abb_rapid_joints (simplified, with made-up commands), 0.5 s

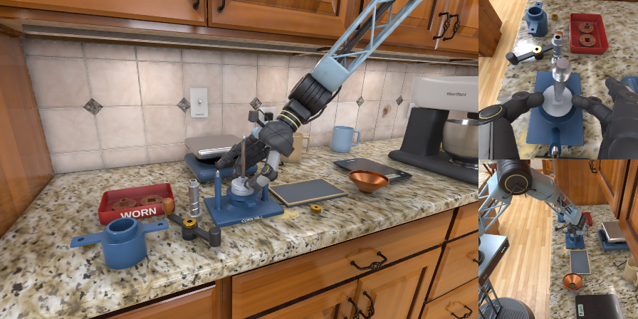R joints -2 40 31 111 44 31 -25, 566 455 996, -16 64 -75, 97 23 -1, 47, tips 0 -37 160, 30 95 176, 0 33 161, -30 94 176. Torso joints 544. Camera 24 553 1234, 94 -15 -31, -16 -99 2
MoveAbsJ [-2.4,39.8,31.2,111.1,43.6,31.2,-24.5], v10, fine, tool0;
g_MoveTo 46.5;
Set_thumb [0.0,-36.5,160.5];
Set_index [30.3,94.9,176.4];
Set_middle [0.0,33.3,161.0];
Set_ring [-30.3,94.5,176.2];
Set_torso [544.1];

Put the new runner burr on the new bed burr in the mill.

MoveAbsJ [-2.5,39.8,31.2,111.1,43.6,31.2,-24.5], v10, fine, tool0;
g_MoveTo 50.5;
Set_thumb [0.0,-39.1,164.4];
Set_index [30.3,94.8,176.5];
Set_middle [0.0,35.8,165.8];
Set_ring [-30.3,94.1,176.3];
